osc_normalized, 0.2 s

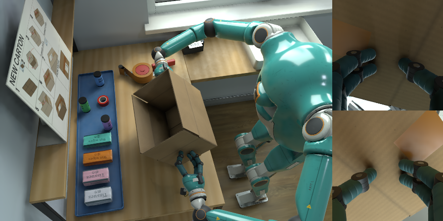R 509 -173 162, -3 100 -5, -98 -4 -19, 30, tips 0 -24 146, 12 23 146, -12 24 147. L 501 148 158, 3 -100 -1, 81 2 58, 30, tips 0 24 145, 12 -24 147, -12 -23 147. Base. Camera 647 628 1144, -9 -58 -81, -98 18 -2

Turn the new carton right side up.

[-0.007, -0.003, -0.061, 0.007, -0.214, -0.019, 0.49, 0.000, 0.000, 0.000, 0.000, 0.000, 0.000, 0.000, 0.000, 0.000, 0.000, -0.004, -0.064, 0.016, -0.232, -0.004, 0.51, 0.000, 0.006, 0.006, 0.000, 0.000, 0.000, 0.000, 0.000, 0.000, 0.000, 0.000, 0.000]
